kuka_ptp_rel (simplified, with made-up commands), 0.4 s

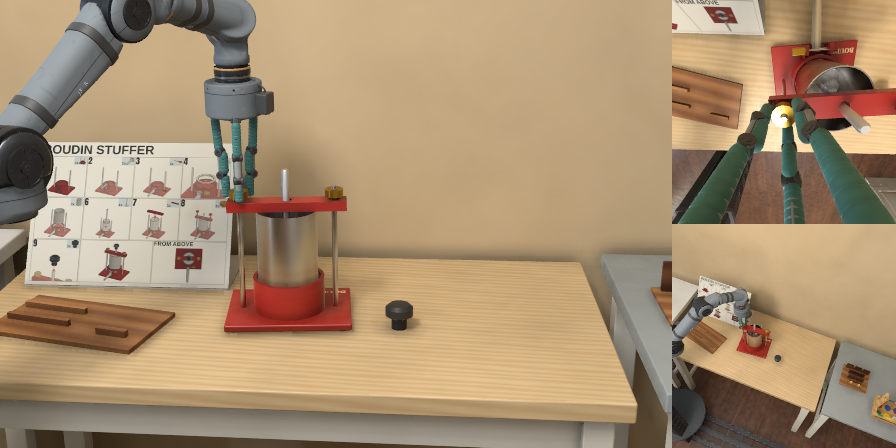R joints 42 -8 42 66 -25 85 77, 552 -359 243, 0 0 -100, 70 -72 0, 33. Torso joints 812. Base. Camera -1085 -698 723, 95 9 -31, 9 -100 -1

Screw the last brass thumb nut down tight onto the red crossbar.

PTP_REL {A1 -2.14, A2 2.90, A3 -0.28, A4 0.53, A5 0.16, A6 -0.42, A7 16.62}
GRIP(22.4)
